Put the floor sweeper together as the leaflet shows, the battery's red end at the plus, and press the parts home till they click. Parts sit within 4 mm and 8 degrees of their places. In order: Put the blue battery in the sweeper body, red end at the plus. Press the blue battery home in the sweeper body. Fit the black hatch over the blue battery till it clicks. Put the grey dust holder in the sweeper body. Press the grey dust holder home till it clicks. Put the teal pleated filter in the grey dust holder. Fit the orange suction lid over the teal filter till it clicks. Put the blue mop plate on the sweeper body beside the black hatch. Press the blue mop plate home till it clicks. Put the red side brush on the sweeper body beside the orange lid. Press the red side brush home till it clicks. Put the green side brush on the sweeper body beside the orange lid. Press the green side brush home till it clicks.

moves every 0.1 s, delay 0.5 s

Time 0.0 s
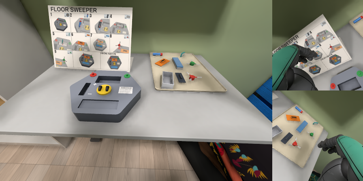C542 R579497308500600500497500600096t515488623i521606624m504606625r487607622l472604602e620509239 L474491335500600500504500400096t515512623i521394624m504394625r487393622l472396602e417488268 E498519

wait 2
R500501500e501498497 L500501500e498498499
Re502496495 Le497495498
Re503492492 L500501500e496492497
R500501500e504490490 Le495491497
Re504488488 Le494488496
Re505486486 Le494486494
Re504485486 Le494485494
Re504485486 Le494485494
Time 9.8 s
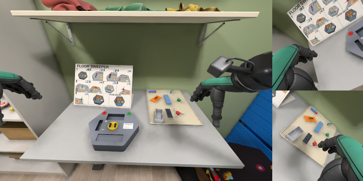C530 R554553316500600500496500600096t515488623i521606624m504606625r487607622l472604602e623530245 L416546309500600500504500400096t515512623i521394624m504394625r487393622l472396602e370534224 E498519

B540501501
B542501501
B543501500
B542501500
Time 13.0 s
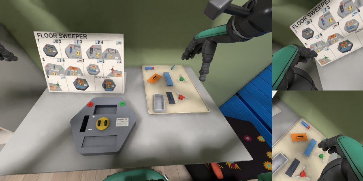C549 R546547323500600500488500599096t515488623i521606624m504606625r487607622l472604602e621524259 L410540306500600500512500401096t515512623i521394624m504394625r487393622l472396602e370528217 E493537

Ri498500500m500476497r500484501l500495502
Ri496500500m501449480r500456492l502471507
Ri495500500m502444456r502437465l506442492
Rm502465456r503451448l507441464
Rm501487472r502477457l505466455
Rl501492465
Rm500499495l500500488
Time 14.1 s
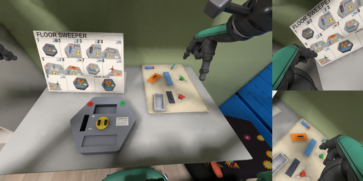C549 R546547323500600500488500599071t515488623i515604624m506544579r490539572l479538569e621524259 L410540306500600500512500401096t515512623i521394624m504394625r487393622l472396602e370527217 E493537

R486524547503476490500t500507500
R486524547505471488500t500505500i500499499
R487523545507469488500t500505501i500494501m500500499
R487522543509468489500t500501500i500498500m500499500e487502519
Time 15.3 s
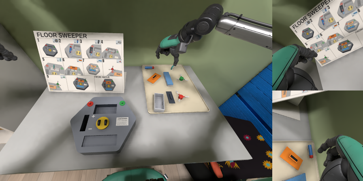C549 R536566364520594527420500560051t515501624i515592625m506543574r490540566l479539559e609526280 L410540306500600500512500401096t515512623i521394624m504394625r487393622l472396602e370528217 E493537

R491536541509481500500
R493538529505489500500
R496534514
R499521504e493507502
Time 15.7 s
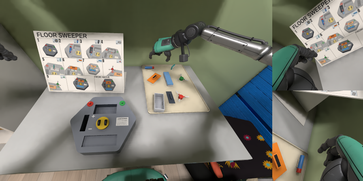C549 R531576381509587549402499519052t515501624i515592625m506544574r490540566l479539559e602532287 L410540306500600500512500401096t515512623i521394624m504394625r487393622l472396602e370528217 E493537

hold
R501500500
hold
hold
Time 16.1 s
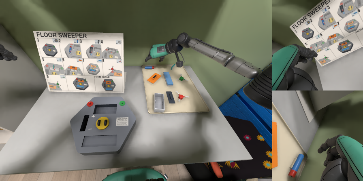C549 R528590396496581558400499496052t515501624i515592625m506544574r490540566l479539559e589543295 L410540306500600500512500401096t515512623i521394624m504394625r487393622l472396602e370528217 E493537

R498505504
R495511508
R493518510
R493520509
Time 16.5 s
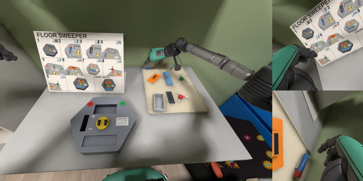C549 R528594396496581559400498496052t515501624i515592625m506544574r490540566l479539559e587545296 L410540306500600500512500401096t515512623i521394624m504394625r487393622l472396602e370528217 E493537

R496519506
R499516502
R500509500
hold
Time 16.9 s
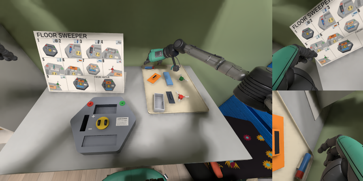C549 R526597399496581558400498496052t515501624i515592625m506544574r490540566l479539559e584546297 L410540306500600500512500401096t515512623i521394624m504394625r487393622l472396602e370528217 E493537

hold
hold
Rt500503500i500498500
Rt500506500i500494500
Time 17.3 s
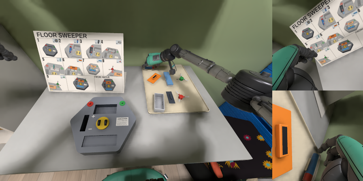C549 R525604401497581558400498496052t515501624i515592625m506544574r490540566l479539559e578550299 L410540306500600500512500401096t515512623i521394624m504394625r487393622l472396602e370528217 E493537

hold
Rt500506500i500494500
Rt500505500i500495500
Rt500501500i500499500
Rt500505500i500495500m500500499
Rt500509500i500491500m500500497r500500497l500500498
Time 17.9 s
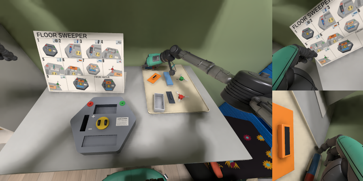C549 R525605401497581559400499496048t515503624i515590625m506544574r490540566l479539559e578550299 L410540306500600500512500401096t515512623i521394624m504394625r487393622l472396602e370528217 E493537

R500499500t500512500i500488500
R500490500m500500497r500500497l501500497
R500479500500499500500t501513499i501488499m500500497r500500497
R497464496500498500500m500500497l501501498
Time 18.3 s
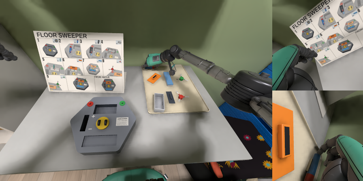C549 R525605401497581559400499496043t515507624i515586625m506544574r490540566l479539559e578550299 L410540306500600500512500401096t515512623i521394624m504394625r487393622l472396602e370528217 E493537

R493453490499496500500m500500497r500500497l500500498e513478500
R484455478496491500500t500512500m500500497r500500497l500500498e513477499
R475465465494486500500
R468480455492480498500m500500497r500501497l500501498
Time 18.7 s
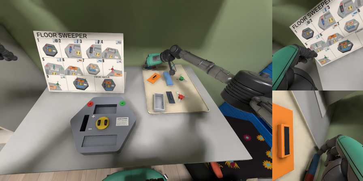C549 R525602401497581559400498496041t515508624i515585626m506544571r490540563l479539557e579549299 L410540306500600500512500401096t515512623i521394624m504394625r487393622l472396602e370528217 E493537

R466490452491477497500
R464497450490475496500t500513499m500500497l500501498
R463500449489474496500e483497507
R462500449490473495500m500501498r500501499l500501499e478496509
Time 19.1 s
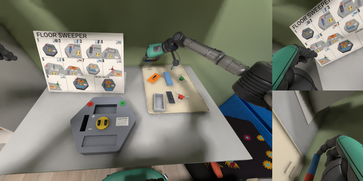C549 R522587396493582557401498490041t516508624i515585625m506544568r490540560l479539554e583542298 L410540306500600500512500401096t515512623i521394624m504394625r487393622l472396602e370528217 E493537

R462500450491473494500e474496510
R461500450491474493500e470497510
R461500450492474492500r499501499e466497510
R461499450493474492500e463496508
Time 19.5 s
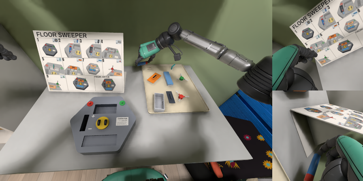C549 R508582377481588543408499461041t515508625i515584625m506544565r490541557l479540552e583540299 L410539306500600500512500401096t515512623i521394624m504394625r487393622l472396602e370527217 E493537

R461500449493474491500e459496507
R461499449494474491500e455495505
R461500449495474490500
R461498450497475490500
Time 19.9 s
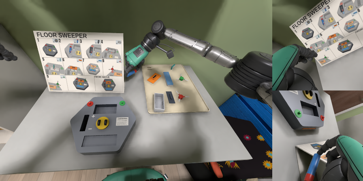C549 R491582354477595521431499428042t515508624i515584625m506545563r490541557l478541551e571538303 L410540306500600500512500401096t515512623i521394624m504394625r487393622l472396602e370528217 E493537

R461499449498475490500
R461500449499478492500
R462501449499482493500e453496488
R464506451499489495500e461498488
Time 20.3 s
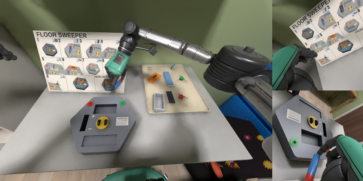C549 R477582335483598507458499409042t515508624i515584625m506545563r490542556l478541551e558537305 L410540306500600499512499401096t515512623i521394624m504394625r487393622l472396602e370527217 E493537

R468511456500494497500
R478517469500497499500
R489520484
R497516495
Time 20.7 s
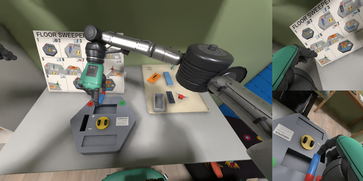C549 R462582314495600500491500400042t515508624i515584625m506545563r490542556l478541551e537536304 L410540306500600500512500401096t515512623i521394624m504394625r487393622l472396602e370527217 E493537

hold
hold
hold
hold
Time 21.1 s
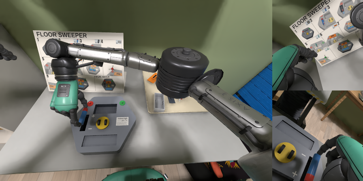C549 R449586297500600499503499400042t515508624i515584625m506545563r490542556l478541551e524536299 L410539306500600500512500401096t515512623i521394624m504394625r487393622l472396602e370527217 E493537

R500505500499499500500
R500509500
R500509500
R500505500
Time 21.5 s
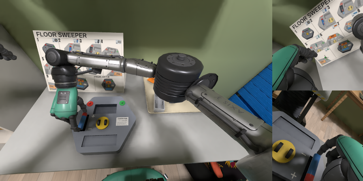C549 R448590295500600499503499400042t515508624i515584625m506545563r490542556l478541551e523539299 L410539306500600500512500401096t515512623i521394624m504394625r487393622l472396602e370527217 E493537

R500504500
R500503500
hold
hold
Rt500509500i500491500r500501500
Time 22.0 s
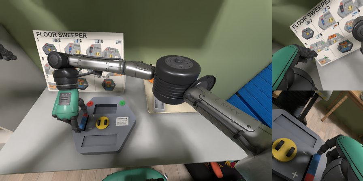C549 R448593295500600498504498400042t515508624i515584625m506545563r490542556l478541551e522540298 L410539306500600500512500401096t515512623i521394624m504394625r487393622l472396602e370527217 E493537

Rt500503500i500497500
Rt500499500i500501500r500499500
Rt500499500i500501500r500499500
Rt500498500i500502500
Rt500498500i500502500
Rt500495500i500505500m500499502r500500501l500499501
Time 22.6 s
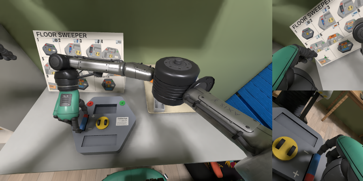C549 R448594296500600498504498400043t515507624i515586625m506545563r490542556l478541551e522541298 L410539306500600500512500401096t515512623i521394624m504394625r487393622l472396602e370527217 E493537

Rt500497500i500504500m500499505r500499502l500499504
R500500499m500500506r500499506l500499503
Rm500500506r500499504l501499506
R500498500m500500506r500500503
R500490500m500499505r500500502l501499504
R500483500r500500502
R501486500m500500502r500500502
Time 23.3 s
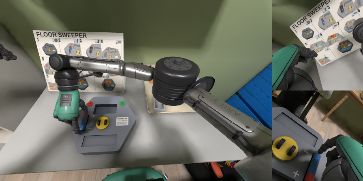C549 R448594296500600498504498400050t515503624i515591625m506544565r490541557l478541552e522541298 L410539306500600500512500401096t515512623i521394624m504394625r487393622l472396602e370527217 E493537

Rm500500501r500500502
R500499500r500500502
Rr500500502
Rt500503500i500496500
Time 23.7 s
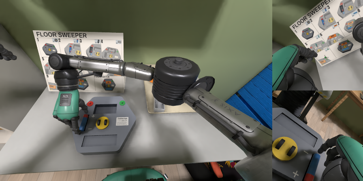C549 R448592295500600498504498400050t515503624i515591625m506544573r490540563l479539558e522539298 L410539306500600500512500401096t515512623i521394624m504394625r487393622l472396602e370527217 E493537

R501500500501499500500t500508500i500490500
R501501500502499500500t500512500i500487500e501496501
R501502500t500511500i500487500e501496501
Rt500511500i500493500
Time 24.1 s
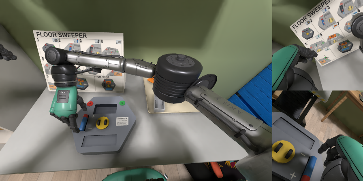C549 R448590296500600498504498400050t515503624i515591625m506544574r490540565l479539559e522539298 L410539306500600500512500401096t515512623i521394624m504394625r487393622l472396602e370527217 E493537

Rt500508500i500495500
Rt500499500i500498500
Rt501502499i501492499m500500498r500500499l500500499
R500501500t500502500i500498500m501500500r500500501l500500501
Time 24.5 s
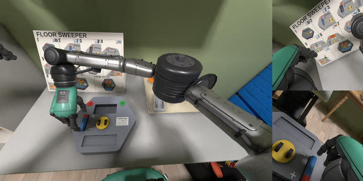C549 R448590296500600500505500400039t515509624i515582625m506544574r490540566l479539559e522538298 L410539306500600500512500401096t515512623i521394624m504394625r487393622l472396602e370527217 E493537

Ri500498500m501500500r500501500l501500500
Rt499501501i499502501m500500501r500500501l500500501
Rt500502500i500498500
Rt500501500i500501500
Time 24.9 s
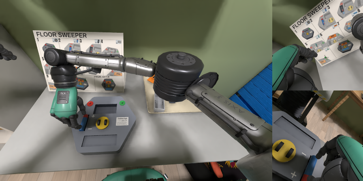C549 R448590296500600500504500400025t515519624i515574625m506543574r490540566l479539559e523538299 L410539306500600500512500401096t515512623i521394624m504394625r487393622l472396602e370527217 E493537

R500500500
R500501500i500501500
R500505499
R500508499
R500510500
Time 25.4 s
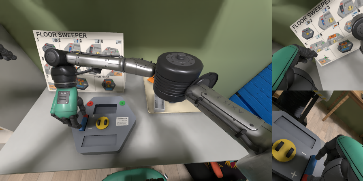C549 R448590296500600500504500400021t515522625i515572625m506543574r490540566l478539560e523538298 L410539306500600500512500401096t515512623i521394624m504394625r487393622l472396602e370527217 E493537

R501511501
R500513501t499500500
R500513500
R499510500t499499500i499500500
R500506500
